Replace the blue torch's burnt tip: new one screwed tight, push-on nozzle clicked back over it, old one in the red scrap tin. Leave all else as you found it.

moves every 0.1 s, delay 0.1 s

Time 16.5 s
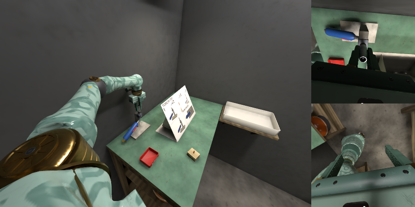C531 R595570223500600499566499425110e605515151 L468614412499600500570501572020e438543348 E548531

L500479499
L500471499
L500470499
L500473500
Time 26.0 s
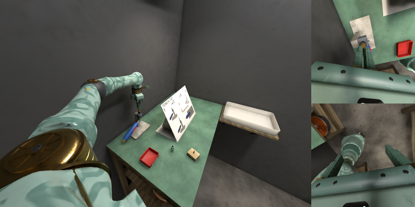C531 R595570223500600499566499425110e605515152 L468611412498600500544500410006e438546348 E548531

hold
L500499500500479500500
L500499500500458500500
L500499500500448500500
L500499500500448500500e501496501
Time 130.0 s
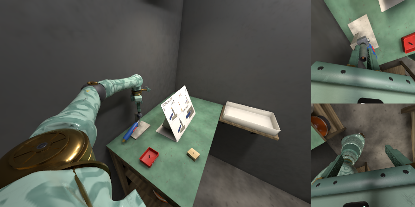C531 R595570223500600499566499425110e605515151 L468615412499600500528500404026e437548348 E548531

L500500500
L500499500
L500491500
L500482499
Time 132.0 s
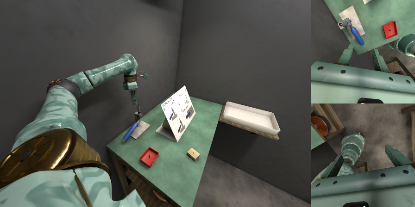C531 R595570223500600499566499425110e605515152 L466583390500600501528500404050e416542338 E548531

hold
hold
hold
hold
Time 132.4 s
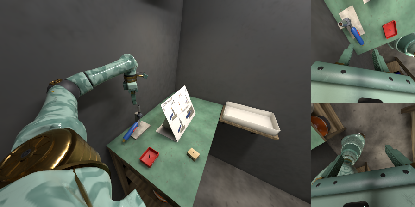C531 R595570223500600499566499425110e605515152 L466583390500600500528500404050e417542338 E548531

L500499500
hold
hold
hold
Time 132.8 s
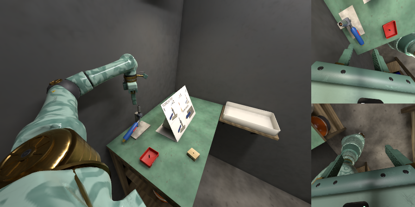C531 R595570223500600499566499425110e605515152 L466583390500600500528500404050e417542338 E548531

done
